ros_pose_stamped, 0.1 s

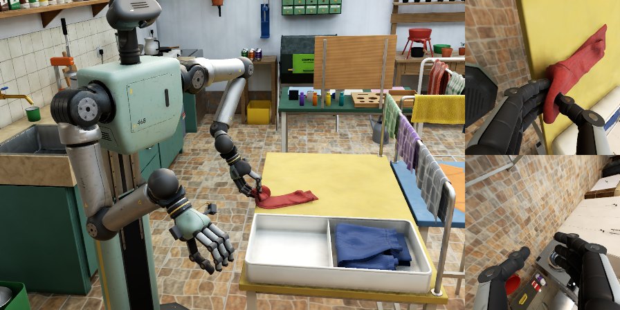R 579 -263 222, 66 0 -75, 75 0 66, 40, tips 0 -30 145, 23 28 147, 0 28 147, -23 28 147. L 243 404 39, 50 14 -85, 82 22 52, 8, tips 0 26 144, 23 3 146, 0 0 146, -23 3 145. Base. Camera 1162 -954 869, -56 74 -37, 81 59 -4
right_pose: {position: {x: 0.5792, y: -0.2626, z: 0.2224}, orientation: {x: 0.661, y: 0.661, z: 0.250, w: 0.253}}
right_gripper: {position: 0.0401}
right_thumb: {thumb_x: 0.0000, thumb_y: -0.0298, thumb_z: 0.1448}
right_index: {index_x: 0.0230, index_y: 0.0280, index_z: 0.1466}
right_middle: {middle_x: 0.0000, middle_y: 0.0280, middle_z: 0.1465}
right_ring: {ring_x: -0.0230, ring_y: 0.0277, ring_z: 0.1467}
left_pose: {position: {x: 0.2427, y: 0.4035, z: 0.0390}, orientation: {x: 0.587, y: 0.762, z: 0.217, w: 0.164}}
left_gripper: {position: 0.0076}
left_thumb: {thumb_x: 0.0000, thumb_y: 0.0255, thumb_z: 0.1442}
left_index: {index_x: 0.0230, index_y: 0.0028, index_z: 0.1455}
left_middle: {middle_x: 0.0000, middle_y: 0.0003, middle_z: 0.1464}
left_ring: {ring_x: -0.0230, ring_y: 0.0032, ring_z: 0.1451}
base: {forward: 0.0000, left: 0.0000, turn_left: 0.000}

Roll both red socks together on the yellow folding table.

right_pose: {position: {x: 0.5789, y: -0.2629, z: 0.2225}, orientation: {x: 0.661, y: 0.660, z: 0.251, w: 0.252}}
right_gripper: {position: 0.0398}
right_thumb: {thumb_x: 0.0000, thumb_y: -0.0299, thumb_z: 0.1447}
right_index: {index_x: 0.0230, index_y: 0.0278, index_z: 0.1466}
right_middle: {middle_x: 0.0000, middle_y: 0.0279, middle_z: 0.1465}
right_ring: {ring_x: -0.0230, ring_y: 0.0273, ring_z: 0.1465}
left_pose: {position: {x: 0.2447, y: 0.4040, z: 0.0465}, orientation: {x: 0.599, y: 0.772, z: 0.167, w: 0.131}}
left_gripper: {position: 0.0000}
left_thumb: {thumb_x: 0.0000, thumb_y: 0.0203, thumb_z: 0.1430}
left_index: {index_x: 0.0230, index_y: 0.0043, index_z: 0.1449}
left_middle: {middle_x: 0.0000, middle_y: 0.0041, middle_z: 0.1447}
left_ring: {ring_x: -0.0230, ring_y: 0.0044, ring_z: 0.1444}
base: {forward: -0.0001, left: -0.0003, turn_left: 0.000}
